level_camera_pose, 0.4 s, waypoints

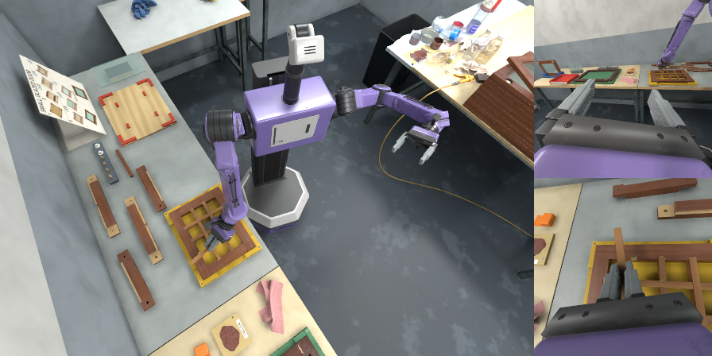R -191 1085 253, -51 70 -50, -70 0 72, 13. L 555 835 541, -69 7 -72, -67 30 67, 94. Base. Camera 1179, 3 89 46, 100 -3 0
R452771313449570450430500572013 L639709385431507428433530567094 B500500500

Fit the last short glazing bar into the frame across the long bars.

R458777321441571461445500583000
